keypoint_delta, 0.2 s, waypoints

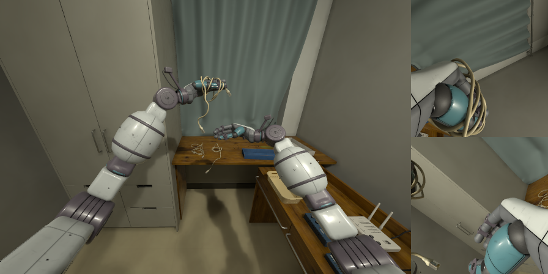R 66 251 621, -95 15 -29, -29 1 96, 33, tips 21 31 153, 30 85 155, 5 83 154. L 71 18 633, 99 -15 -9, -9 0 -100, 0, tips 14 -49 154, 30 -59 154, 6 -62 155. Base. Head 0 23. Camera 770, 0 39 92, 100 0 0

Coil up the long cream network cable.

R501488497501515504502515514t500498500i500501500m500503501 L500500500499500495500500504t509482495i500508497m500506498 B499500500
